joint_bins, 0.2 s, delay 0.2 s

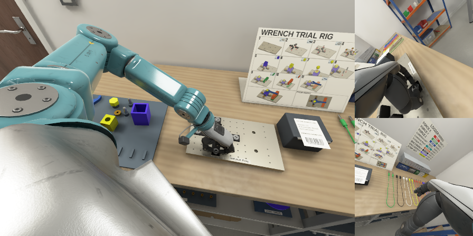R joints 144 50 -123 100 94 -65 46, 537 -279 344, 1 1 -100, 100 0 1, 96, tips 15 -12 123, 21 106 124, 4 106 125. L joints 81 64 -107 126 49 -36 26, 383 181 16, 0 0 -100, -62 78 0, 8, tips 18 -30 107, 18 -62 108, 7 -45 64. Torso joints 345. Base. Head 50 50. Camera 105 59 517, 42 49 -76, 76 -65 0

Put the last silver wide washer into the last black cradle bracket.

128 128 128 128 128 128 128 255 128 128 128 128 128 128 128 128 128 128 128 128 128 128 128 128 23 128 130 129 128 126 129 128 128 128 128 128 128 128 128 128
